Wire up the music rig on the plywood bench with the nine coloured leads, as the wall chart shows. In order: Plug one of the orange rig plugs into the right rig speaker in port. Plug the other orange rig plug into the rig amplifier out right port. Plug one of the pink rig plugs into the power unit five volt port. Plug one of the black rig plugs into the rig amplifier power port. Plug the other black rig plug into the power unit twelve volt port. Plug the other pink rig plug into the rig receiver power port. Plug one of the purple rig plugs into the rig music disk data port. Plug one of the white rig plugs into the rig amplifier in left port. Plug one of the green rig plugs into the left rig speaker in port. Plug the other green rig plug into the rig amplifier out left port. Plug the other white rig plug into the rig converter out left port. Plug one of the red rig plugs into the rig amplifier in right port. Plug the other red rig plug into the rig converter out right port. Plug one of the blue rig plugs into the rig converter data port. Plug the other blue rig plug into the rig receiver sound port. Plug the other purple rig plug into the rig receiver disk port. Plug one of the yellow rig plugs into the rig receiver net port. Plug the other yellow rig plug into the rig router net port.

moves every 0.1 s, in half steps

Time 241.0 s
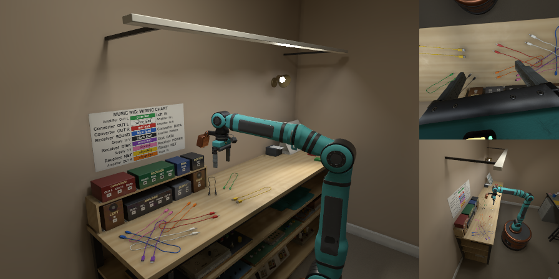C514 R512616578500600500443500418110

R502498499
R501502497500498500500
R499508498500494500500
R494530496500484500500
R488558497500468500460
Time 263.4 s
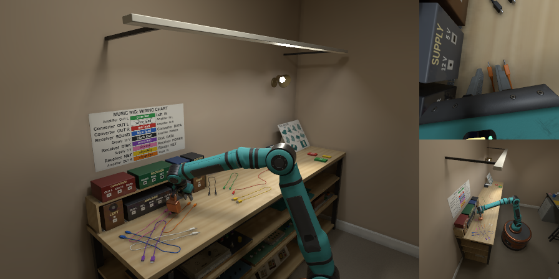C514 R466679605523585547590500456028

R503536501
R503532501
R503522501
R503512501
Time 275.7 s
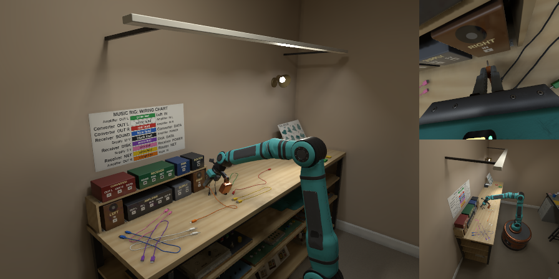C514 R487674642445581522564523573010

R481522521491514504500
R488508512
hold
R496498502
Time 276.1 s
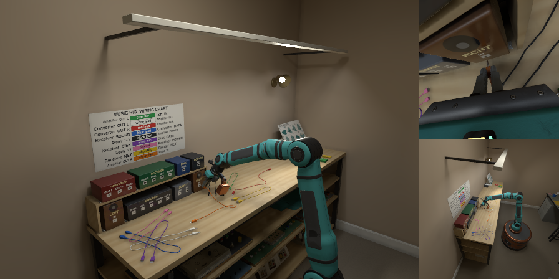C514 R485677645446581522567526569010

hold
hold
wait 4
R498496496
hold
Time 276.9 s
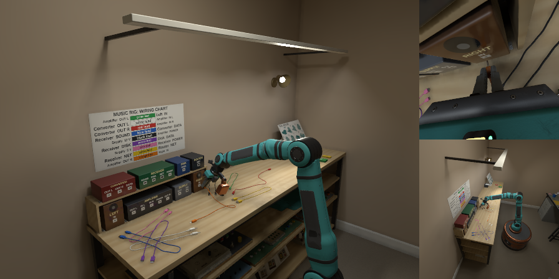C514 R485677645446581522567526569010

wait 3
R499498498
R498498501
R493496505
R490496507
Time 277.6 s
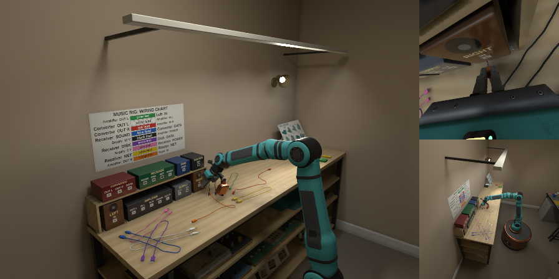C514 R484677645446581522567526569010

R487496510
R485498511
R486498513
R484498513
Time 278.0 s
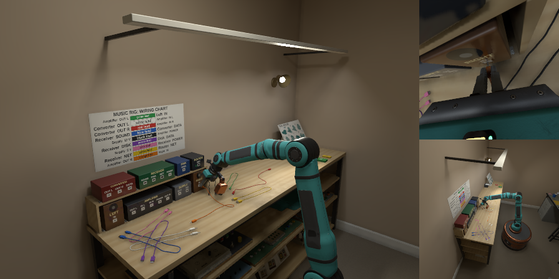C514 R483676647446581522567526569010

R482498514
R482498514
R483498512
hold
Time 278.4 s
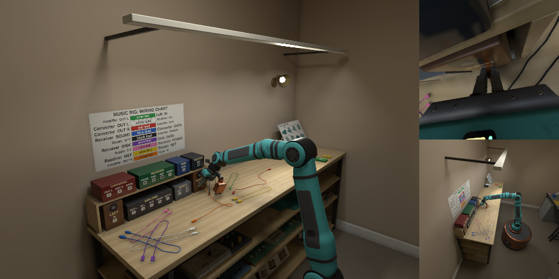C514 R481676649447582521567526569010

R493498503
R496498500
R499498498
R500498496
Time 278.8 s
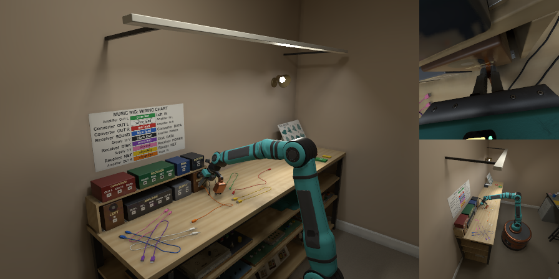C514 R481676649446582522567526569010

R502498495
hold
hold
R500498496500500500512
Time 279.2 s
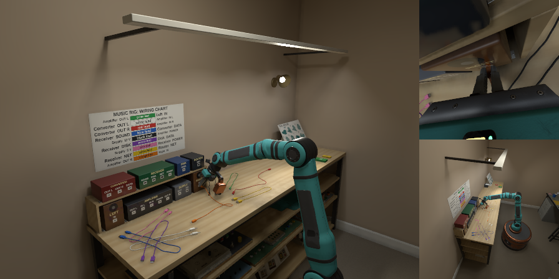C514 R481676649446581522567526569010

hold
hold
hold
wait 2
R503492497
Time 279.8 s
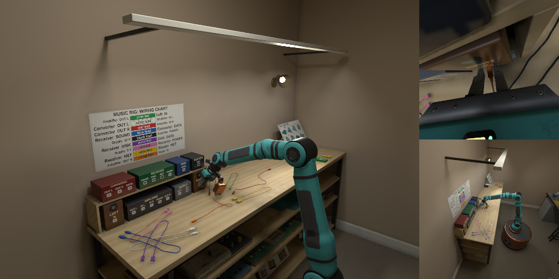C514 R481676648446581522567526569022

R508486494
R517472488502498499500
R524460479502494499505
R524456455504484498500
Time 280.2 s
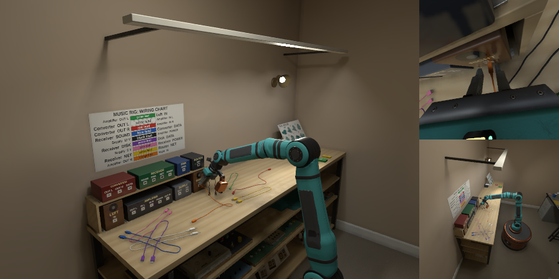C514 R483673647446581522566525570027

R518460425503468497500
R505474385506448493500
R491488353508432492500
R484498331512420493500
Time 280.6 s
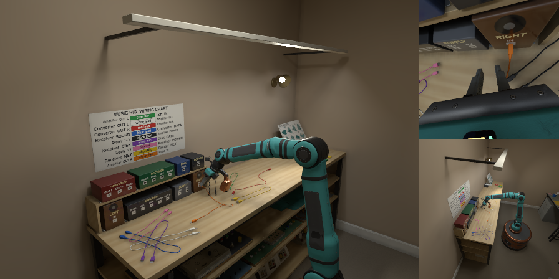C514 R484669628444582509543520588027

R482504321513412494500
R479504315514410496500
R479506315514408496500
R481506314514408498500
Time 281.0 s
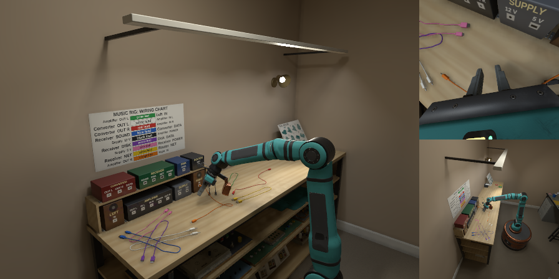C514 R480670598447584488496511599027

R482508316513408501500
R483510320512410503500
R485516328511414506500
R488520351509426507500
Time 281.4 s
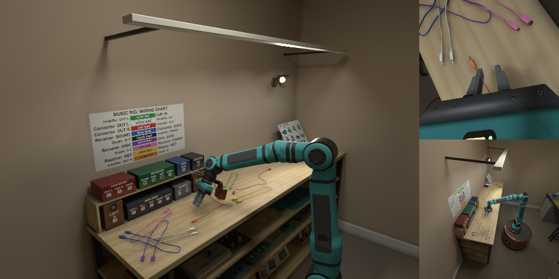C514 R476672569457585470448503585027

R491524382507442506500
R495524424503462503500
R497522458501478502500
R499514483
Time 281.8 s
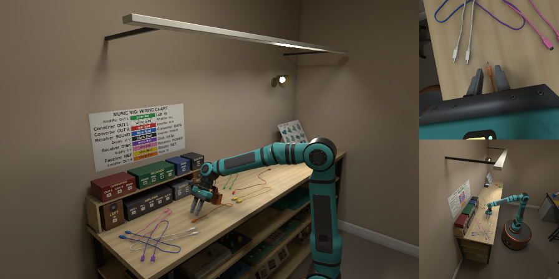C514 R475676557462585464431500572027

R501508493
hold
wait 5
R503498501
hold
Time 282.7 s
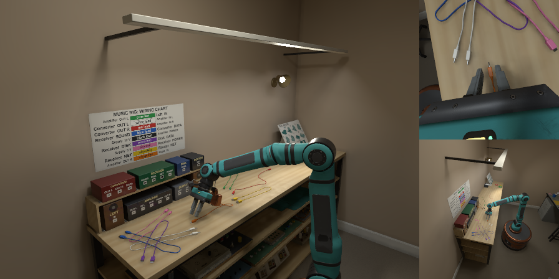C514 R475677556463585463430500572027

hold
hold
R502502499
R503508501
R503520501
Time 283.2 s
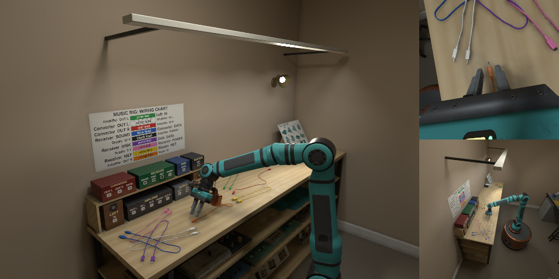C514 R475678557463585463430500572027

R503530501501502502500
R503534501
R504532498
R502522499
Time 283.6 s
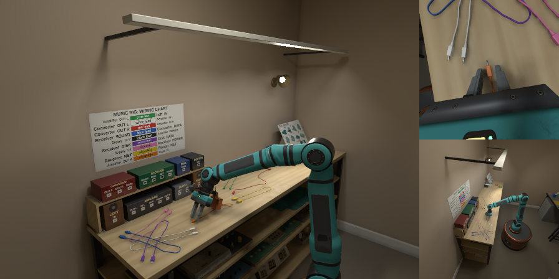C514 R475683557462585464431500572027

R502514499
hold
hold
hold
R502498499500500500473
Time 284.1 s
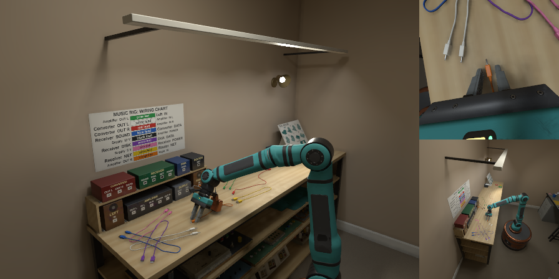C514 R475685557462585464431500572027

hold
hold
hold
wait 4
R502492499
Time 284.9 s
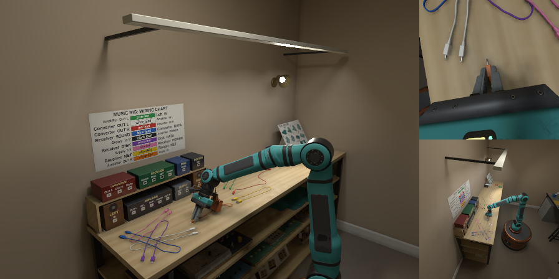C514 R475685557462585464431500572010

R502488499
R503474501
R503460501501500497500
R504448505505500496500
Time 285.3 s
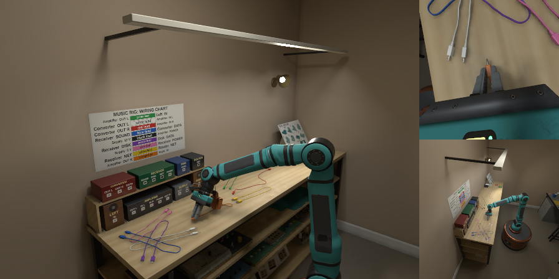C514 R476681557462585464431500572010

R506442508508498492500
R509438511512490488500
R513436514515480485500
R515434515522458484500
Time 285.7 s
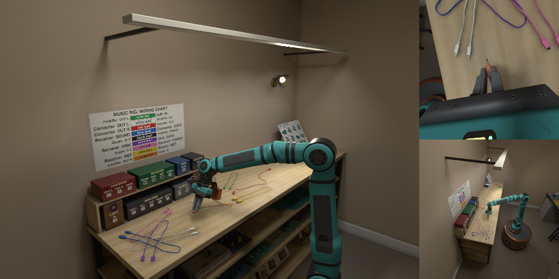C514 R477671559470590468426500567010

R516432517523436483500
R518432516527412486500
R519430518528394488500
R519430518527384493500
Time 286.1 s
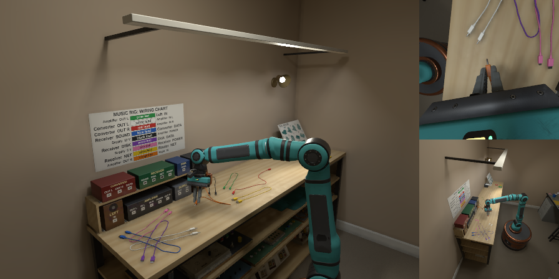C514 R479662561490596472405499531010

R517430519525378498500
R515428520522378501500
R513428520517376504500
R511430519513376505500
